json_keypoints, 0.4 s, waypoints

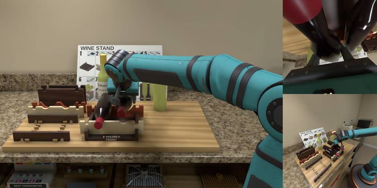R 589 208 1021, 61 -13 -78, 22 98 1, 59. Camera -464 342 1450, 92 -17 -36, -19 -98 0
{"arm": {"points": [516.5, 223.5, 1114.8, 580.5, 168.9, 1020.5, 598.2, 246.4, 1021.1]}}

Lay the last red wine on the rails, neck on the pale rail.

{"arm": {"points": [513.5, 224.3, 1096.2, 582.8, 175.5, 1004.4, 596.0, 243.7, 1004.4]}}
